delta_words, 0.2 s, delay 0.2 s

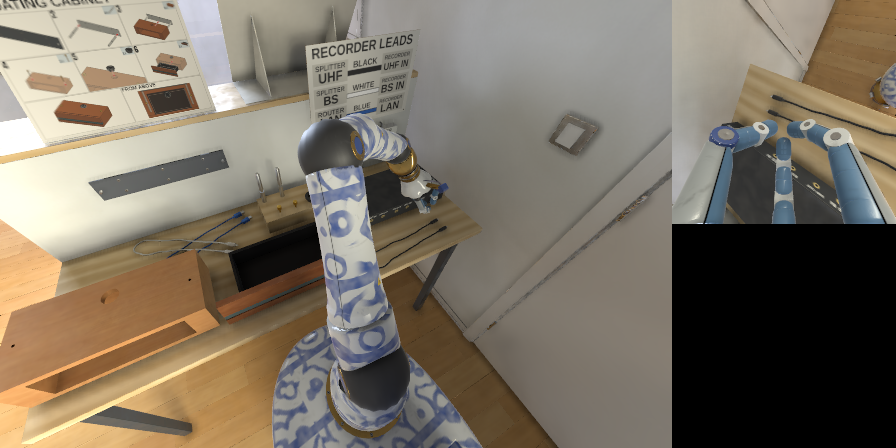R 287 575 592, 55 83 6, -80 55 -26, 12, tips 0 -17 146, 11 6 145, -11 6 145. Base. Camera 1523, 0 75 66, 100 0 0

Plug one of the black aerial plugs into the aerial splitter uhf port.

R right 27 down 55 away 27 tipaway 4 ccw 7 tipright 4 open 9t500498501i505503502m495503502
